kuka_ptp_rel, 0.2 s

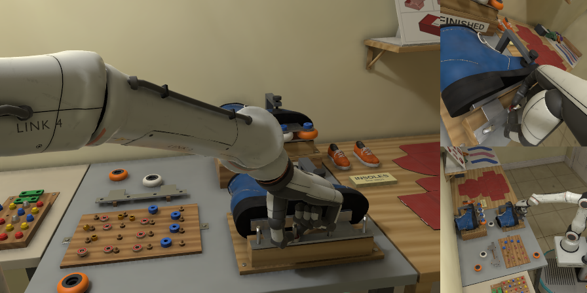R joints 28 -8 124 -27 33 20, 508 -249 62, 2 -1 -100, 74 -67 2, 5, tips 22 46 155, 26 82 156, 9 64 89, -15 61 80, -32 60 73. Torso joints 318. Base. Camera -110 -239 516, 90 20 -38, 19 -98 -5

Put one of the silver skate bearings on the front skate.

PTP_REL {A1 -0.04, A2 -0.40, A3 -0.65, A4 0.33, A5 1.15, A6 -1.00}
GRIP(0.0)
